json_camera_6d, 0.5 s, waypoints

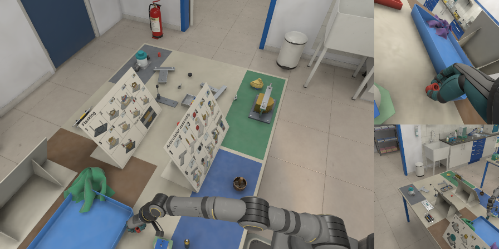R -196 418 969, 1 64 77, -99 9 -7, 13, tips 13 26 104, 18 52 105, 3 51 105. Base. Camera 1032, -1 -64 -77
{"arm": {"position": [-0.196, 0.418, 0.969], "rotation": [0.110, 0.767, -0.632, -0.994, 0.089, -0.066], "gripper": 0.013, "thumb": [0.013, 0.026, 0.104], "index": [0.018, 0.052, 0.105], "middle": [0.003, 0.051, 0.105]}, "base": [0.000, 0.000, 0.000]}

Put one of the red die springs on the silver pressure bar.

{"arm": {"position": [-0.195, 0.378, 0.920], "rotation": [0.093, 0.769, -0.633, -0.996, 0.076, -0.055], "gripper": 0.000, "thumb": [0.013, 0.033, 0.103], "index": [0.017, 0.047, 0.104], "middle": [0.003, 0.047, 0.104]}, "base": [0.000, 0.000, 0.000]}
